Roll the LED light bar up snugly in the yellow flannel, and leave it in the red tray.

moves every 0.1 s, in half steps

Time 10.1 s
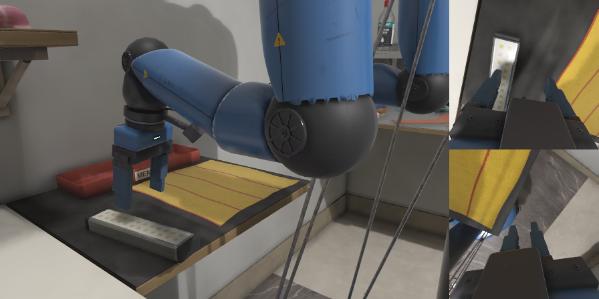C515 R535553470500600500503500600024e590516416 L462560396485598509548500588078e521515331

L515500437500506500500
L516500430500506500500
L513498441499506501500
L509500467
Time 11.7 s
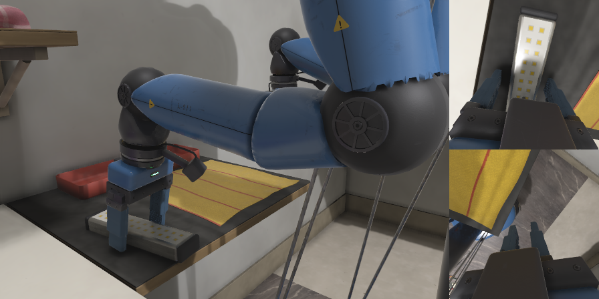C515 R535553470500600500503500600024e590516416 L463570382485598509552500585078e532512324

L500500500500500500460
L500500500500500500460
hold
hold
L500498500500500500460
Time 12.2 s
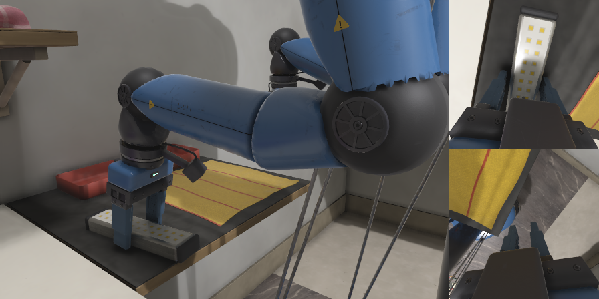C515 R535553470500600500503500600024e590516416 L463570382485599509552500585060e532512324

L500498500500500500460
L500498500500500500490
L500498500500500500490
L500498500500500500490
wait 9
R501504487500486500500 L509474511500512500500
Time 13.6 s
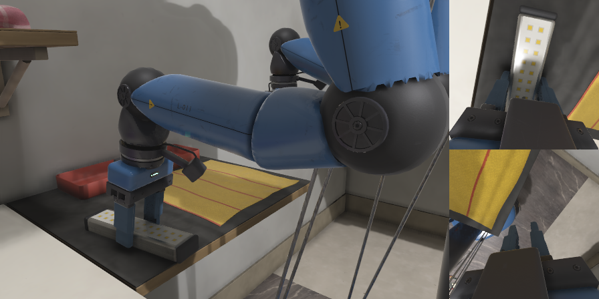C515 R535553470500600500503500600024e590516416 L463570382485599509552500585050e532512324

R500508473500472500500 L518454525500526500500
R500508467500468500500 L521460530500532500500
R502508466500468500500 L521476533501532499500
R502510466500466500500 L521488536501534499500
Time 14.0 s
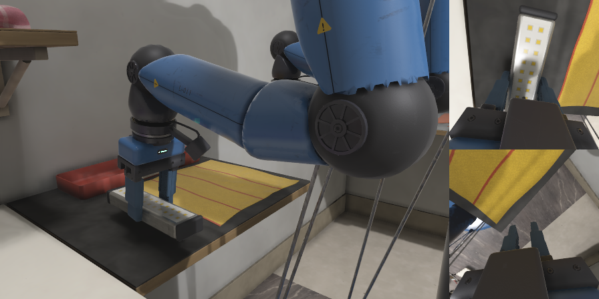C515 R536555462500600500476500597024e595515413 L468562390488599512572500569050e529512323

R500510467500466500500 L523494537500536500500
R500510467500466500500 L524498539500536500500
R500510467499466501500 L526500540500534500500
R502510466499466501500 L526500540500534500500
